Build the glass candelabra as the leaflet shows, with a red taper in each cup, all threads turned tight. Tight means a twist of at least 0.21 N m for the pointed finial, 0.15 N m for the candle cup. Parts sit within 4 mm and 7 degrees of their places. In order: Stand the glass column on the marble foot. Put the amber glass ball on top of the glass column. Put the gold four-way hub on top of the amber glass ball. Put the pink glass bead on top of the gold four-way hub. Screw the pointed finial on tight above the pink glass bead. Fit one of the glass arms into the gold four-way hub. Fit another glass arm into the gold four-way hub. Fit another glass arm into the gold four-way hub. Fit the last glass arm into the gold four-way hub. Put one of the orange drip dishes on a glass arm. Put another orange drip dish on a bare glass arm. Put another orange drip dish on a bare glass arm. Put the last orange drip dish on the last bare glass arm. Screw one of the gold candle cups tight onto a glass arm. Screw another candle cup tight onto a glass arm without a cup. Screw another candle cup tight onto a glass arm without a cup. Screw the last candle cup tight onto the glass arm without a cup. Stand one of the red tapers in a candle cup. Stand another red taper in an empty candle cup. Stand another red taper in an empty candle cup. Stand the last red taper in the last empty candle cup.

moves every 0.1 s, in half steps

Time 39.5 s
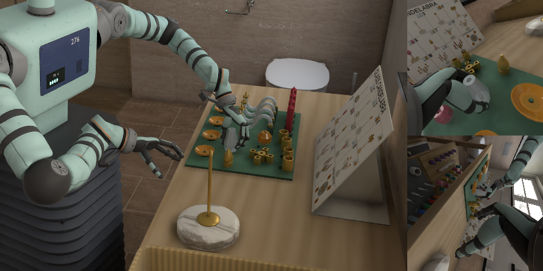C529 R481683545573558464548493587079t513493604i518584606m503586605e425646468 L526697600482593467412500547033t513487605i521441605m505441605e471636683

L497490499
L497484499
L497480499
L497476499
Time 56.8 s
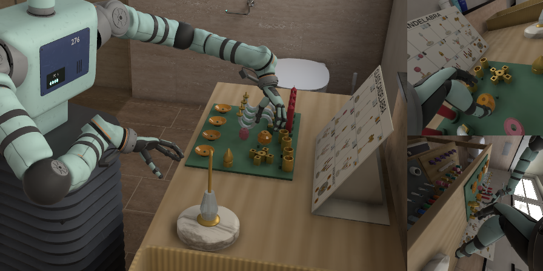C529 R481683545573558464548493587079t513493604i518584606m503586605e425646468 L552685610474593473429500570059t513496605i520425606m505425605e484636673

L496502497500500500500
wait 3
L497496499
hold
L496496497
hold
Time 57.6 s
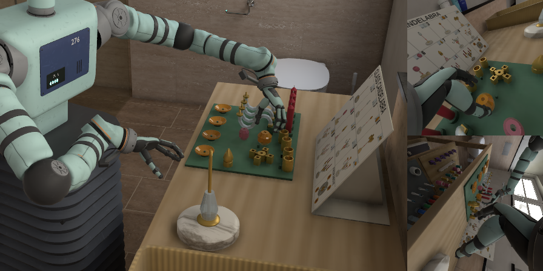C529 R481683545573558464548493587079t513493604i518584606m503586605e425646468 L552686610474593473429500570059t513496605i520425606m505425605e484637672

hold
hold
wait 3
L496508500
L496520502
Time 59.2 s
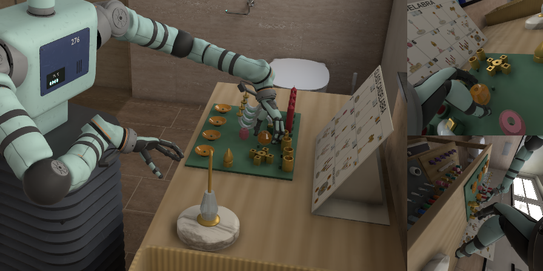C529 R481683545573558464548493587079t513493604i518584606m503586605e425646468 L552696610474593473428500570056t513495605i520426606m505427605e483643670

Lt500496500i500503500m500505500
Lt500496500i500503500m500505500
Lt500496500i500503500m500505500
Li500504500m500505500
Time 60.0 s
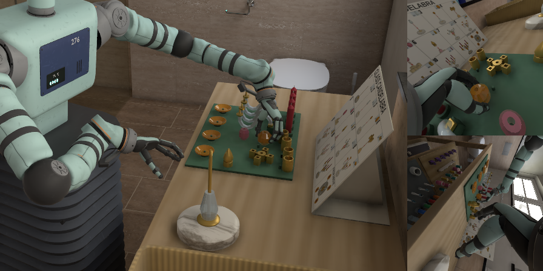C529 R481683545573558464548493587079t513493604i518584606m503586605e425646468 L552696610474593473428500570041t513490605i520435606m505437606e483643670

Li500506500
Li500506500m500499500
hold
Lt500491499i500504499m499504499
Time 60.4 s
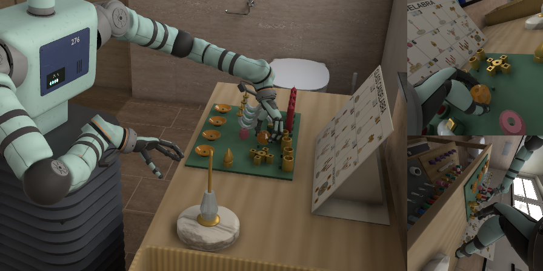C529 R481683545573558464548493587079t513493604i518584606m503586605e425646468 L552696610474593473428500570040t513491605i520440606m505437606e483643670

Lt501484498i499506498m500507498
Lt501483498i499507498m500508498
Lt501484498i499509498m500507498
hold
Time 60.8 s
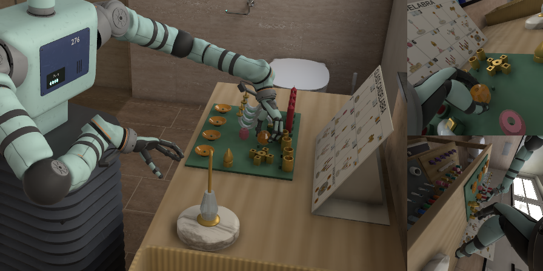C529 R481683545573558464548493587079t513493604i518584606m503586605e425646468 L552696610474593473428500570036t512488605i520440605m505439605e483643670

hold
L497490499
L497482499
L497478499
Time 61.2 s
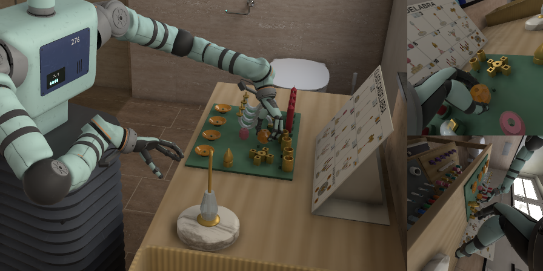C529 R481683545573558464548493587079t513493604i518584606m503586605e425646468 L552694610474593473428500570036t512488605i520440605m505439605e483642670

L497476499
L497466499t502483497i499509498m500507498
L495454494t502481497i499510498m500508498
L491446473500504500500t503479496i499511497m500509497
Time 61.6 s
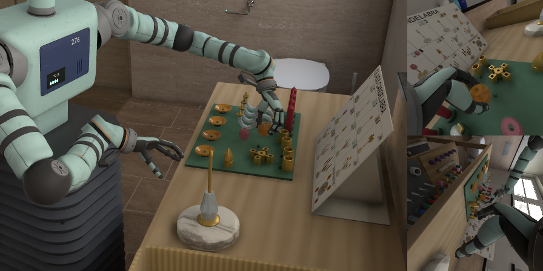C529 R481683545573558464548493587079t513493604i518584606m503586605e425646468 L551687609474593473428500570036t512488605i520440605m505439605e483638672

L486442451500508500500t503478495i498512497m500510497
L481436433500508500500
L476434422500510500500
L476432418500512500500
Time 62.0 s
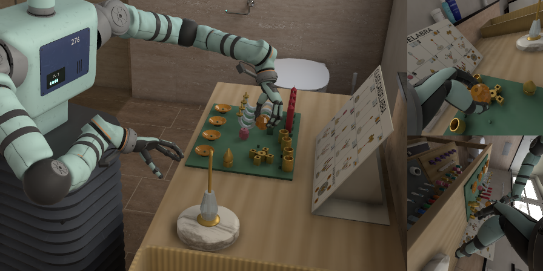C529 R481683545573558464548493587079t513493604i518584606m503586605e425646468 L547674594472593476434500575035t513488604i520440605m506440605e488633670

L478434417500510500500
L473438417498510501500
L469440413498512501500
L463446411499512498500
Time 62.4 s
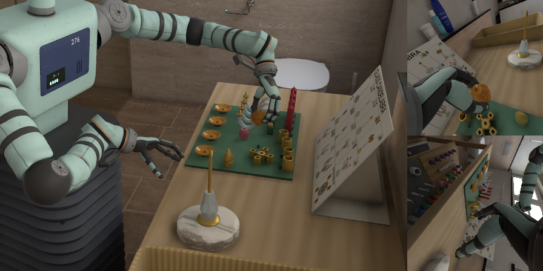C529 R481683545573558464548493587079t513493604i518584606m503586605e425646468 L542661575470593478440500580035t513488604i520440605m506440605e495629662

L459454411499512498500
L455462408498512501500
L451466408498514501500
L449470409500514500500
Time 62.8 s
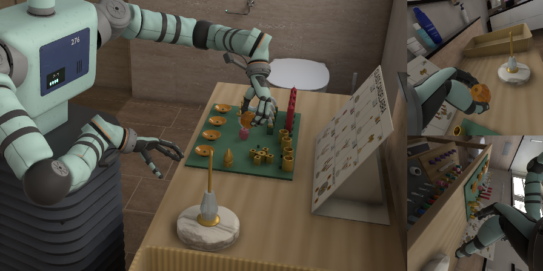C529 R481683545573558464548493587079t513493604i518584606m503586605e425646468 L532654555468593481449500586035t513488604i520440605m506440605e502628650

L447472410500512500500
L450470411498512501500
L452466410498514501500
L454460409499512498500t501479496
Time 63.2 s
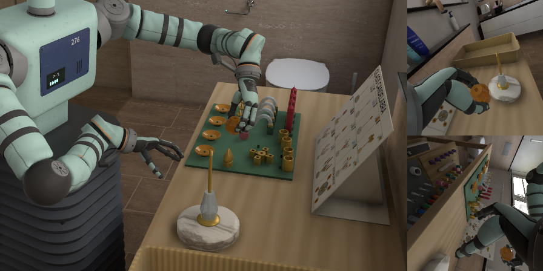C529 R481683545573558464548493587079t513493604i518584606m503586605e425646468 L521648535465593484457499590035t513488604i520440605m506440605e507626634

L456456410499512498500
L458452414498512501500
L461450415500512500500
L464450417499510498500
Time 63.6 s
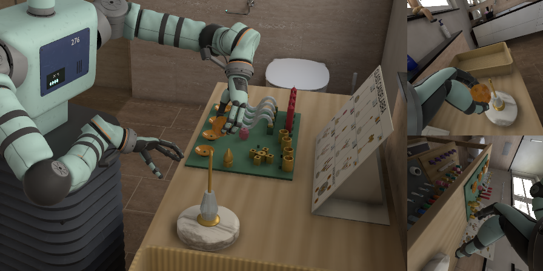C529 R481683544573558464548493587079t513493604i518584606m503586605e425646468 L513638516464593488466499594035t513488604i520440605m506440605e509620615

L465454423497510499500
L472474440498508501500
L481496458500506500500
L489510479
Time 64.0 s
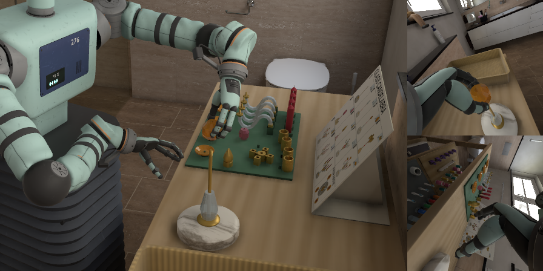C529 R481683544573558464548493587079t513493604i518584606m503586605e425646469 L507634504463593490472499596035t513488604i520440605m506440605e507616601

L495518496497500499500
L499512503
hold
hold
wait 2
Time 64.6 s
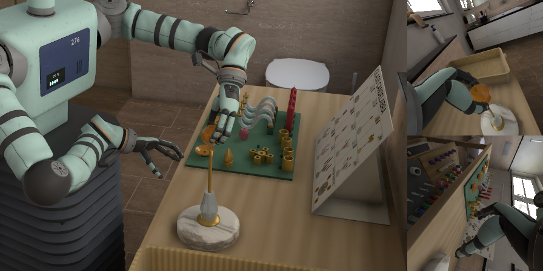C529 R481683544573558464548493587079t513493604i518584606m503586605e425646468 L507637503464593489471500596035t513488604i520440605m506440605e507618600

L499498503
L500498504
hold
hold
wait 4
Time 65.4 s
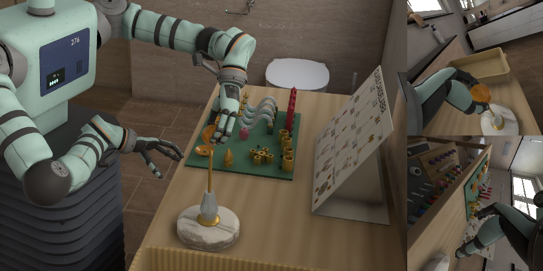C529 R481683544573558464548493587079t513493604i518584606m503586605e425646468 L508637504464593489471500596035t513488604i520440605m506440605e507618601

L496498502501500497500
L496502502
L496504502503500496500
L496506502502500495500
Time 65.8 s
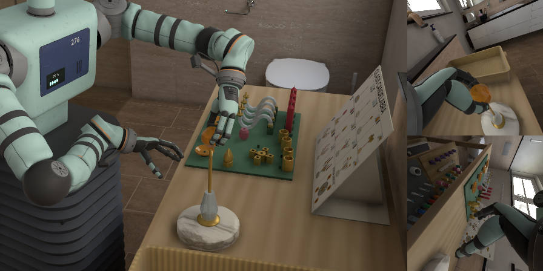C529 R481683544573558464548493587079t513493604i518584606m503586605e425646468 L508639504466594490471499596035t513488604i520440605m506440605e507618601

L496506502
L498504501
L498504501
L498504501
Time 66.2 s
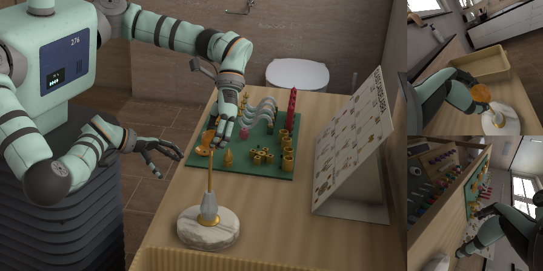C529 R481683544573558464548493587079t513493604i518584606m503586605e425646468 L508641504467594490471500596035t513488604i520440605m506440605e507619601

L498504501
L496502502
L496502502
L498502501
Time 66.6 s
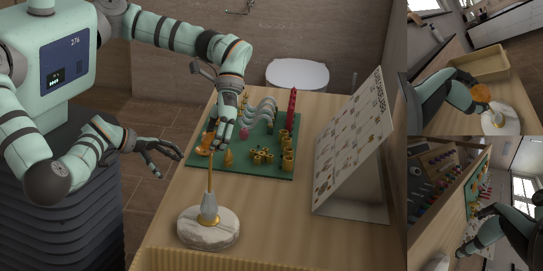C529 R481683544573558464548493587079t513493604i518584606m503586605e425646468 L507642504467594490471500596035t513488604i520440605m506440605e507620601

L498504501
L498504501
L496504502
L497504504
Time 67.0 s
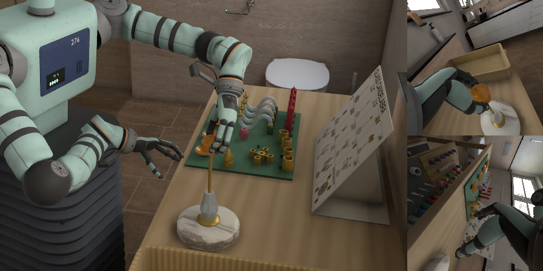C529 R481683544573558464548493587079t513493604i518584606m503586605e425646468 L507644504467594490471500596035t513488604i520440605m506440605e506621601

L499504503
L498504501
L498502501
hold
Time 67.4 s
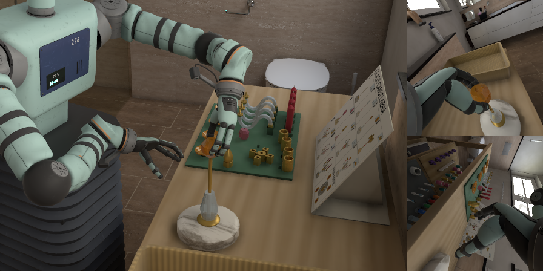C529 R481683544573558464548493587079t513493604i518584606m503586605e425646468 L508645504467594490471500596035t513488604i520440605m506440605e506622601

hold
L496510502
L496524502
L498536501
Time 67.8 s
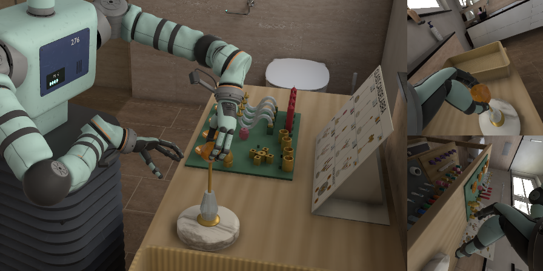C529 R481683544573558464548493587079t513493604i518584606m503586605e425646468 L507649504467594490471500596035t513488604i520440605m506440605e506624602

L498548501
L498554501e488542499
L499558503
L498552501
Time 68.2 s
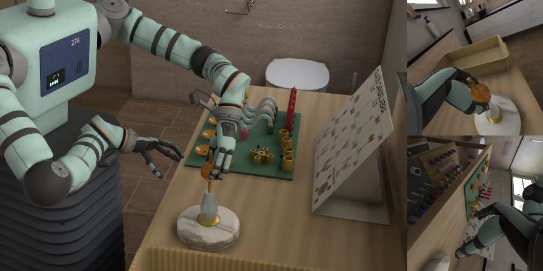C529 R481683544573558464548493587079t513493604i518584606m503586605e425647468 L508662504467594490471500596035t513488604i520440605m506440605e504632602

L498540501
L496528502
L496520502
L498512501
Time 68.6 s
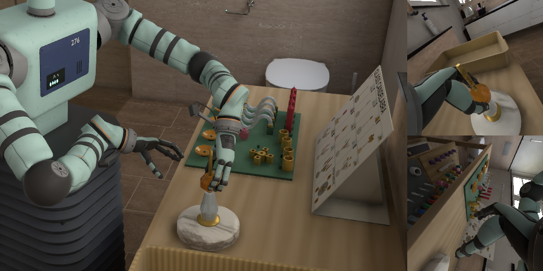C529 R481683544573558464548493587079t513493604i518584606m503586605e425646468 L507669504467594490471500596035t513488604i520440605m506440605e502636602

L498508501
hold
hold
hold
Lt500489499i500506499m500505499
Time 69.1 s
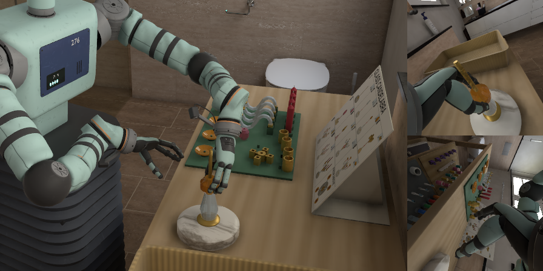C529 R481683544573558464548493587079t513493604i518584606m503586605e425647468 L508670504467594490471500596036t513488604i520440605m506440605e502637602

Lt501500500i500501500m500501500
Lt500501500i500499500m500499500
Lt500501500i499498500m500498500
Lt500501500i500498500m500497500
Lt500502500i500497500m500497500
Lt500505500i500492500m500492500
